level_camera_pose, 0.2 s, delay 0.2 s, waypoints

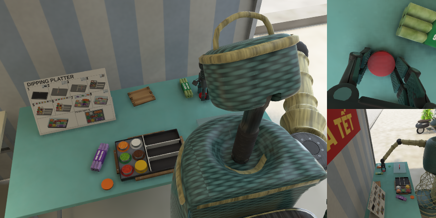R 204 1221 1226, 0 100 0, -23 0 97, 55. Base. Camera 2039, -2 74 67, 100 3 0
R551805557500600500477500597055 B500500500

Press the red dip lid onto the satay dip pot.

R551801557500600500477500597045
